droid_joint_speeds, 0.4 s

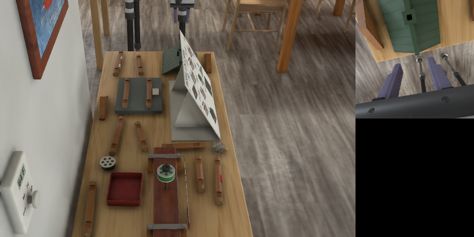R joints 38 91 -80 127 97 -97 85, 585 163 199, 0 1 -100, 8 -100 -1, 45. Torso joints 680. Base. Camera 2453 208 1094, -78 -2 -63, -5 100 3

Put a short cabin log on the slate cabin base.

[0.60, -0.19, -0.23, -0.05, -0.32, 0.06, -0.82, 0.59, 0.005, 0.000, 0.000, 0.000]
